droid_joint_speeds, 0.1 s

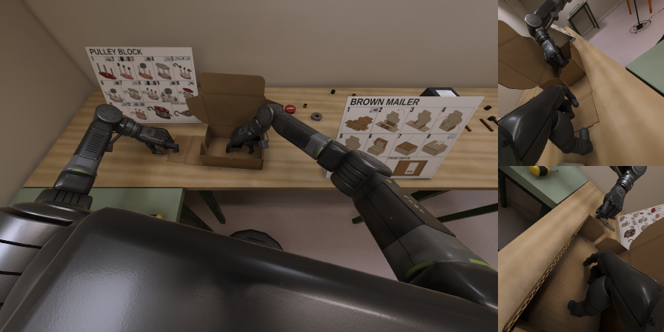R joints 60 -1 -75 58 84 -61 -51, 444 149 16, 1 -1 -100, -17 99 -1, 51, tips 14 8 124, 15 104 123, 7 43 74, -10 40 66, -21 39 60. L joints 7 51 6 79 93 -92 -86, 360 436 24, 3 -12 -99, -25 96 -13, 28, tips 16 -17 107, 16 -77 108, 6 -43 74, -9 -40 66, -21 -39 59. Torso joints 369. Base. Head 14 59. Camera 54 21 595, 49 12 -86, 24 -97 0

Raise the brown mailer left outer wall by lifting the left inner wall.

[0.00, 0.00, 0.00, 0.01, 0.00, 0.00, 0.01, 0.37, 0.000, 0.000, 0.000, -0.003, -0.028, -0.003, 0.000, 0.000, 0.000, 0.000, 0.000, 0.000, 0.000, 0.000, 0.000, 0.02, 0.01, 0.00, -0.02, 0.01, -0.01, -0.01, 0.70, 0.000, 0.000, 0.000, 0.000, 0.000, 0.000, 0.000, 0.000, 0.000, 0.000, 0.000, 0.000, 0.000, 0.000, 0.000, 0.000, 0.000, 0.000, 0.00, 0.00, 0.00]
